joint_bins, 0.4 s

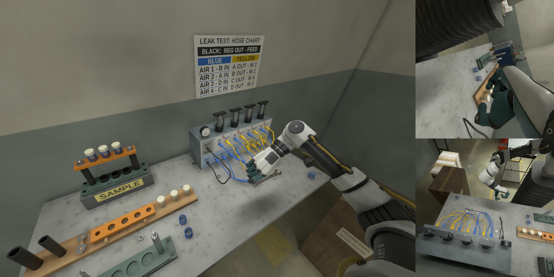R joints 17 66 100 119 -96 -107, 401 -359 1030, 37 32 -87, -50 86 10, 18, tips 17 24 106, 17 70 108, 7 44 74, -10 40 66, -21 39 60. Torso joints 379. Base. Head -22 33. Camera 83 -39 1500, 77 -31 -56, -38 -93 0

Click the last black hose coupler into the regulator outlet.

done
